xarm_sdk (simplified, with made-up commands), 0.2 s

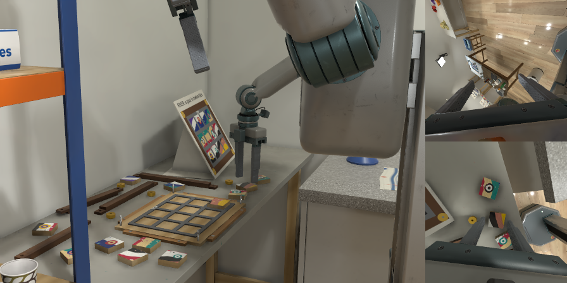R 357 -581 45, 0 0 -100, -80 60 0, 64. L 274 261 519, -41 65 -64, -1 -70 -71, 128. Base. Camera 35 999 539, 26 -94 -23, -96 -27 1
right.set_servo_cartesian([356.8, -581.2, 45.3, 179.8, 0.0, -127.2])
right.set_gripper_position(424)
left.set_servo_cartesian([273.7, 260.7, 518.7, -131.8, 17.2, 17.7])
left.set_gripper_position(850)
base.move(0.0, 0.0, 0.0)

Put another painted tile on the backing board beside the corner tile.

right.set_servo_cartesian([356.3, -580.5, 43.0, 179.9, 0.0, -127.2])
left.set_servo_cartesian([273.1, 260.7, 518.8, -131.8, 17.2, 17.7])
base.move(0.0, -0.1, 0.0)
